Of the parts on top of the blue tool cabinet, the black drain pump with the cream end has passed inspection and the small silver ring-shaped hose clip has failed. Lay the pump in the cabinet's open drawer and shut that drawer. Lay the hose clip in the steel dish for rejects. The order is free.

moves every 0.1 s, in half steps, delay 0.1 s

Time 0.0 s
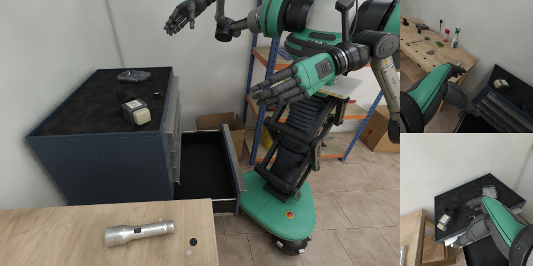C537 R479532454468566433417514553096t515488623i521606624m504606625r487607622l472604602e531550539 L538550363432554549559501580096t515512623i521394624m504394625r487393622l472396602e648585362

hold
Rm500498500
Ri498500500m500481499r500489501l500498501
Ri496500500m500456485r500458494l502476507
Ri495500500m502445462r502437467l506446496
Rm502458456r503449447l507439468
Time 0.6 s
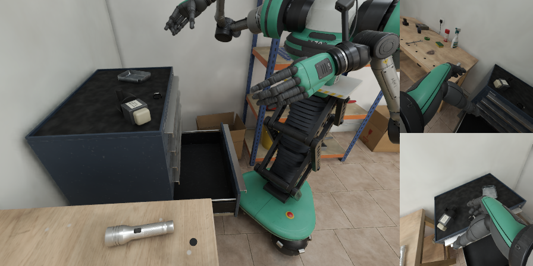C537 R479532454468566433417514553086t515488623i518605624m504573618r487578620l473590608e531550539 L538550363432554549559501580096t515512623i521394624m504394625r487393622l472396602e648585362

Ri498500500m502482469r502476456l505461455
Rr501496479l501489465
Rm500499494l500501483
Ri500499500m500500495r500501495
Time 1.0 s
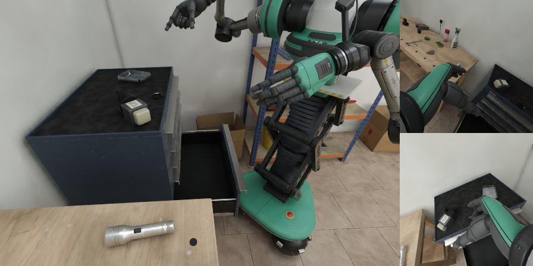C537 R479532454468566433417514553072t515488623i516605624m506544579r490539570l478539564e531550539 L538550363432554549559501580096t515512623i521394624m504394625r487393622l472396602e648585362

R494512499502498500500t500506501i500494501l501500497
R484532498506496501500t500511501i500489501
R472556499510492499500t500512501i500486498
R462576498514488500500t500511499i499486492
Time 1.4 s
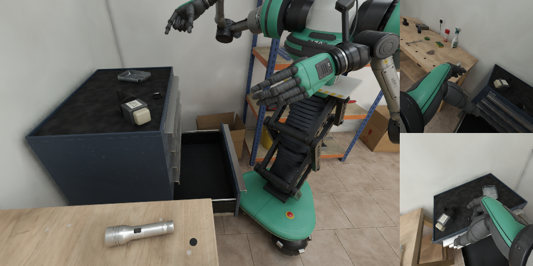C537 R477537454469568434415512552059t515496624i516596625m506544574r490540566l479539560e532551539 L538550363432554549559501580096t515512623i521394624m504394625r487393622l472396602e648585362

R456590497516486498500t500511494i499489489
R454596497518486498500t500511487i500495492e519512510
R452598497518486500500t500504493i500497494e513502509
R452600497518486500500t499502494i500499497e507496509
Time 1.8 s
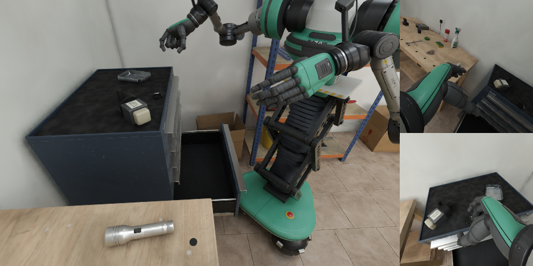C537 R470553454476575439411508545039t516509619i515582615m506544574r490540566l479539560e536556540 L538550363432554549559501581096t515512623i521394624m504394625r487393622l472396602e648585362

R452600495518486500500t499502498i500497498e498490504
R452598495518484500500t500502496i500500499e490482501
R454594495518486500500e482476498
R456590497516488500500i500501500e475472493
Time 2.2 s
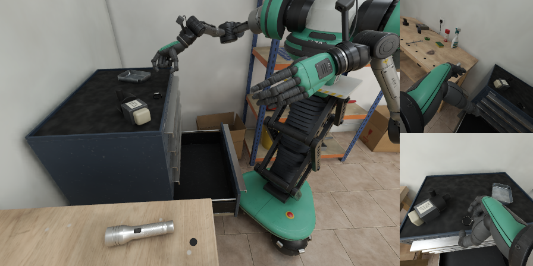C537 R459577453483584448406503535035t515513612i515580612m506544574r490540566l479539560e536554541 L538550363432554549559502581096t515512623i521394624m504394625r487393622l472396602e648585362

R462574496514490500500
R472556499510492501500
R482530498506494501500
R494514499
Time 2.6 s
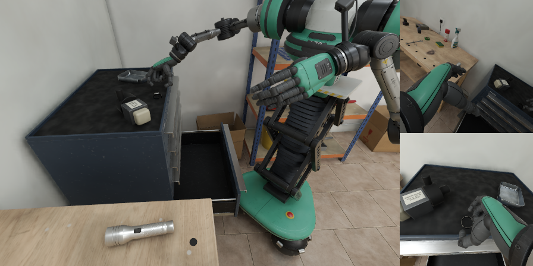C537 R452591453487588454404500528035t515513611i515581612m506544574r490540566l479539560e531549539 L538550363432554549559501581096t515512623i521394624m504394625r487393622l472396602e648585362

hold
hold
hold
hold
R498504502500508500500
